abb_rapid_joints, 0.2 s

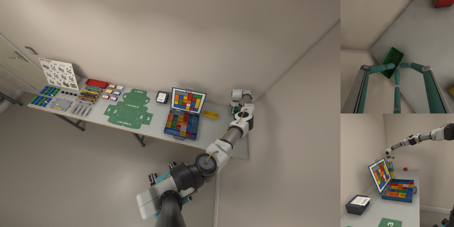R joints 74 76 -109 31 -81 61 71, 339 -896 903, -13 -31 -94, 36 87 -34, 17, tips 0 -15 199, 13 7 199, -13 8 199. Torso joints 471. Base. Head -25 60. Camera 36 -43 1979, 45 -21 -87, -43 -90 -1
MoveAbsJ [73.9,75.8,-109.2,30.8,-81.5,61.4,71.4], vmax, fine, tool0;
g_MoveTo 16.7;
Set_thumb [0.0,-14.9,199.1];
Set_index [12.8,7.2,199.5];
Set_middle [-12.6,7.6,199.0];
Set_torso [470.8];
Set_base [0.0,0.0,0.0];
Set_head [-25.3,60.3];

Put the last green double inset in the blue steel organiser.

MoveAbsJ [71.0,74.5,-108.8,29.0,-79.2,59.9,70.7], vmax, fine, tool0;
g_MoveTo 16.5;
Set_thumb [0.0,-15.7,198.6];
Set_index [13.1,7.2,199.6];
Set_middle [-12.7,7.6,198.9];
Set_base [-0.2,0.1,0.0];
